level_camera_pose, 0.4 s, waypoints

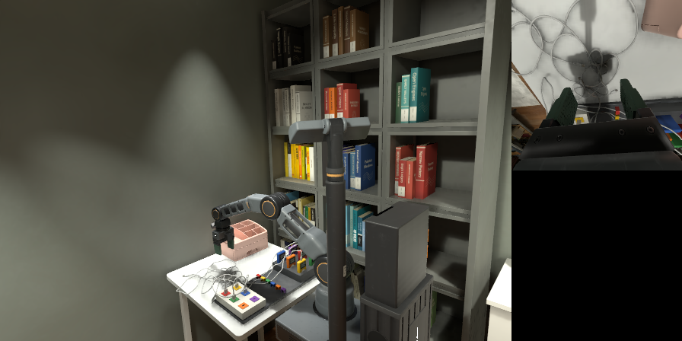R -193 630 1342, 0 100 0, 69 0 73, 70. Base. Camera 762, -1 18 98, 100 6 0
R452657585500600500569500573070 B500500500

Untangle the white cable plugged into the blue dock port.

R465658577500600500569500573054
